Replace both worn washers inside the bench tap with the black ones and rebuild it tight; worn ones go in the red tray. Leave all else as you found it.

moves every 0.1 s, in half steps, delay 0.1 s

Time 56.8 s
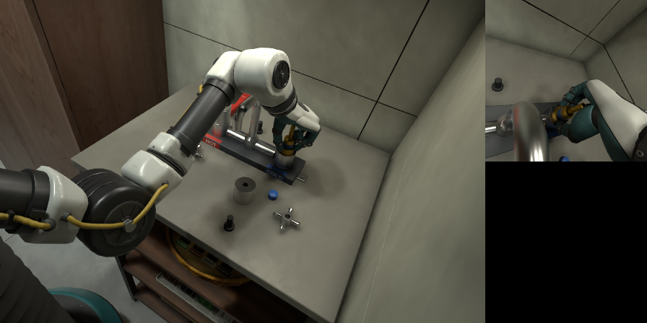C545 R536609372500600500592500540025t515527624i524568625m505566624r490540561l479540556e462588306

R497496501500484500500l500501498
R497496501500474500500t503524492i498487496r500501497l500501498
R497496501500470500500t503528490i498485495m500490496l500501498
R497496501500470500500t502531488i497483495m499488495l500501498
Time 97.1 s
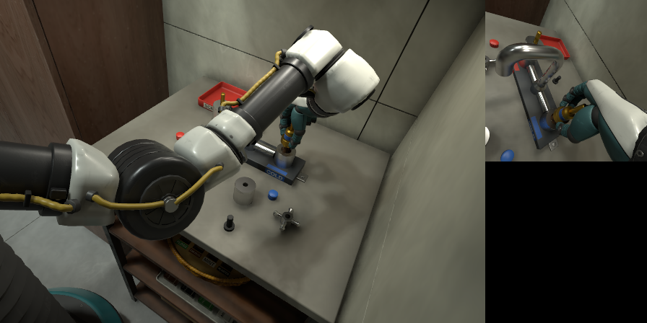C545 R536602372500600500485500599026t514526624i524567625m506567625r490543556l478542551e479569303

R509478471500514500500t502519495i499489497m500492497
R518514451500516500500t502521494i498488497m500491497
R525546435500518500500t502522493
R530562428500518500500
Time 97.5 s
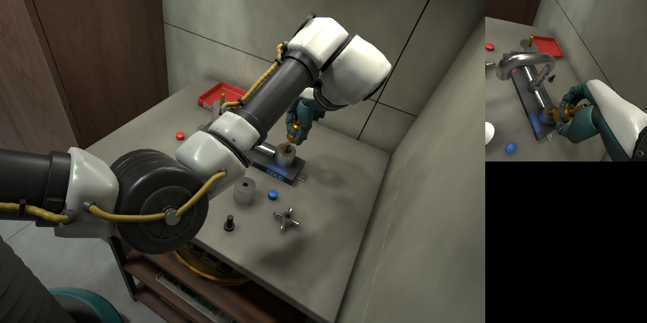C545 R538598367500600500494500600026t514526624i524567625m506567625r490543556l478542551e481570297

R530572428500518500500
R527570435500516500500t502521494
R520562447500516500500
R512550464501516498500
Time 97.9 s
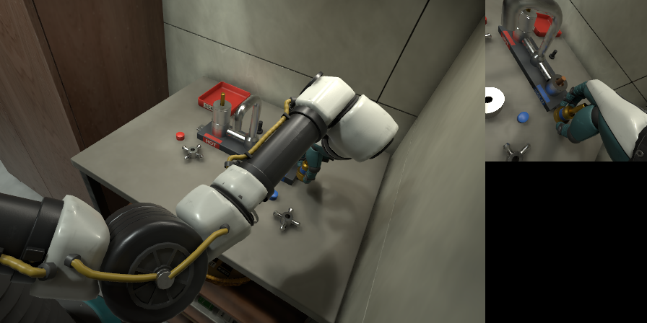C545 R545613353500600500506500600026t514526624i523568626m506567626r490543556l478542551e482574283

R505534480501512498500
R499522493t501516496i499491497m500493497
R498508499500498500500t500505499i500497499m500498499
R497502501500494500500t500499500i500501500m500501500
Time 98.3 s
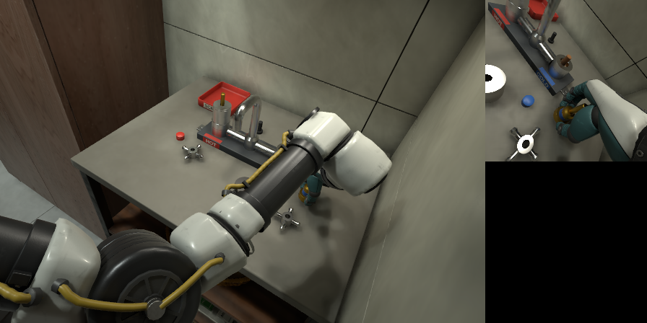C545 R547622348500600500514500599026t514526624i523567626m506567626r490543556l478542551e481576278

Rt500497500i500503500m500503500
Rt500496500i500505500m500505500
Rt501494500i500507500m500507500r500498504l501498503
Rt501496500i500504500m500505500r500499503l501497504
